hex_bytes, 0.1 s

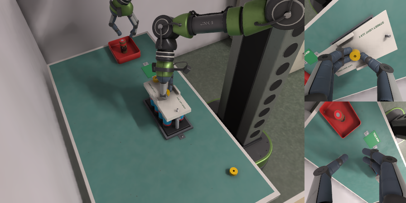R -150 657 932, 0 100 0, 99 0 -12, 34, tips 0 -26 145, 12 25 147, -12 25 147. L 8 723 652, 2 100 1, -20 2 -98, 17, tips 0 18 145, 12 -16 146, -12 -15 146. Base. Camera 1557, -4 76 64, 100 6 0

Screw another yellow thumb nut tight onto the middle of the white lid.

800800800800800800BBA8008008008008008008008008008008008008017FBA9BFC9800800800800800800800800800800800800
